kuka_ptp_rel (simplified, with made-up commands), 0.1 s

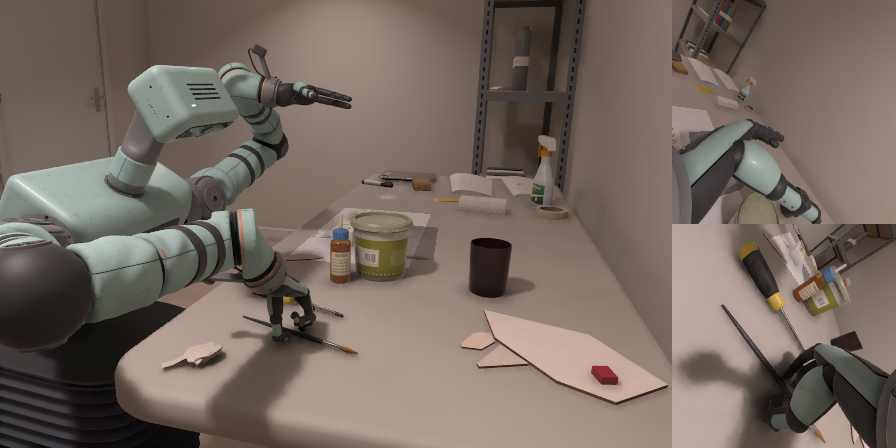R joints 118 74 -77 134 91 -62 38, 515 -63 739, 19 -7 -98, 33 94 0, 14, tips 14 21 90, 14 58 91, 5 37 63. L joints 45 106 57 139 -146 123 -66, 464 282 1087, 88 -45 -14, -44 -89 12, 81, tips 13 10 103, 18 -89 104, 3 -89 105. Torso joints 9. Camera 775 -768 1113, -26 93 -25, 96 28 1

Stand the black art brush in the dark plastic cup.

R: PTP_REL {A1 -0.10, A2 -0.08, A3 -0.04, A4 -0.09, A5 -0.12, A6 0.05, A7 -0.03}
L: PTP_REL {A1 -0.03, A2 0.02, A3 -0.05, A4 -0.02, A5 0.01, A6 -0.08, A7 0.06}
